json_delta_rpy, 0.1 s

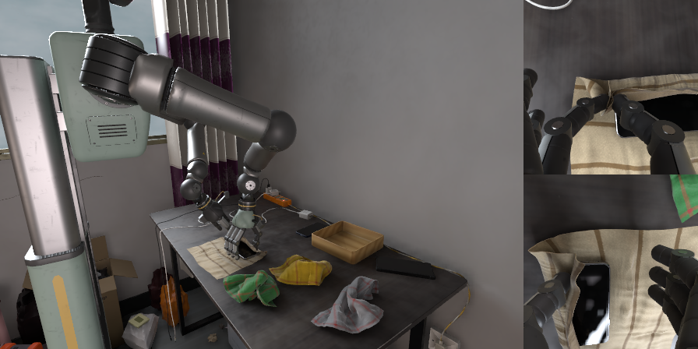R 396 -28 772, -13 -3 -99, -96 -26 14, 79, tips 0 -50 145, 23 48 147, 0 47 147, -23 47 147. L 404 131 782, 59 -1 -81, 3 -100 4, 0, tips 0 9 147, 23 -78 145, 0 -7 148, -23 -78 145. Base. Camera 56 -873 1255, 43 87 -23, 89 -45 -4

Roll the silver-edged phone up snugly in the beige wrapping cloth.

{"right": {"position": {"x": -4.2, "y": -0.6, "z": -0.4}}, "left": {"position": {"x": -1.5, "y": -0.1, "z": -3.2}, "rotation": {"roll": 0.5, "pitch": -0.1, "yaw": 0.8}}}
